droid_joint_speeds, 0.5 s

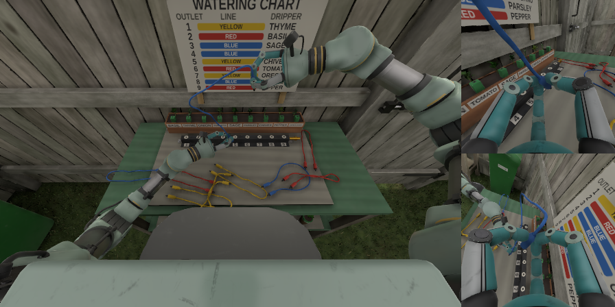R joints 87 49 -73 102 -71 49 -136, 549 -62 410, 23 90 -36, 97 -25 1, 7, tips 0 -24 131, 5 -1 132, -5 -1 131. L joints 23 26 -38 97 -93 24 -127, 561 10 140, 57 -82 -4, -73 -53 43, 5, tips 0 21 145, 5 -2 147, -5 -2 146. Torso joints 428. Base. Head 0 53. Camera 101 -1 635, 60 0 -80, 0 -100 0

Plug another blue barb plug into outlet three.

[-0.14, -0.04, -0.02, -0.05, -0.07, -0.18, 0.02, 0.85, 0.000, 0.000, 0.000, 0.000, 0.000, 0.000, 0.000, 0.000, 0.000, -0.07, 0.07, 0.05, 0.27, 0.14, -0.60, 0.93, 0.67, 0.000, 0.000, 0.000, 0.000, 0.000, 0.000, 0.000, 0.000, 0.000, 0.000, 0.000, 0.000, 0.000, 0.00, 0.00]
